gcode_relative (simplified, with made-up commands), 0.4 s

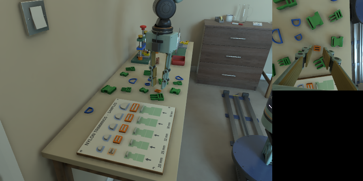R 744 278 52, 0 1 -100, -96 29 0, 40. Camera 606 1147 484, 24 -84 -48, -96 -28 1

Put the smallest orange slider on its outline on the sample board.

G91 G1 X1.1 Y-0.6 Z-5.9
